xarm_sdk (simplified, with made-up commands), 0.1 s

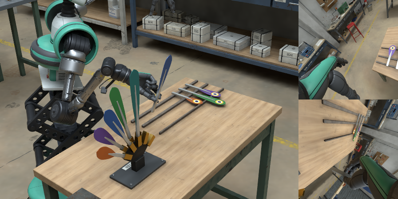R 294 -585 206, 46 -78 -43, 73 60 -32, 7, tips 15 36 124, 24 57 125, 5 58 125, -10 40 60, -20 39 54. L 528 17 351, 0 0 -100, -100 0 0, 96, tips 15 12 123, 21 -106 124, 4 -106 125, -13 -107 122, -28 -104 102. Base. Camera -138 -2014 1015, 24 85 -48, 95 -29 -4
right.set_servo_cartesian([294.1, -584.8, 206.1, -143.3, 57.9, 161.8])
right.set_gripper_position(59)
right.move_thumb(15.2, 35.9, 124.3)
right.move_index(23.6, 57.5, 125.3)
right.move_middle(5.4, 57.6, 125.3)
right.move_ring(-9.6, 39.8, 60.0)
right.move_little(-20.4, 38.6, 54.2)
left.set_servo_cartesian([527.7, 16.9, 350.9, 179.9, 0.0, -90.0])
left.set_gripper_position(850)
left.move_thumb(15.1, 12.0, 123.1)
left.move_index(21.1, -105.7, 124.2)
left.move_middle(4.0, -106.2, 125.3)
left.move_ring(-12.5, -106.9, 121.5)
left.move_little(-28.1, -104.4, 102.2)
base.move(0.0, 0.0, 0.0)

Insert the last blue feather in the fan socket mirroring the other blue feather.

right.set_servo_cartesian([258.0, -626.4, 211.3, -132.3, 59.2, 170.6])
right.set_gripper_position(0)
right.move_thumb(17.2, 55.8, 116.5)
right.move_index(21.7, 47.4, 121.4)
right.move_middle(5.2, 48.2, 120.9)
right.move_ring(-9.8, 40.1, 59.8)
right.move_little(-19.8, 38.4, 54.1)
left.set_servo_cartesian([527.7, 16.9, 350.9, 180.0, 0.0, -90.0])
base.move(0.0, -0.1, 0.0)
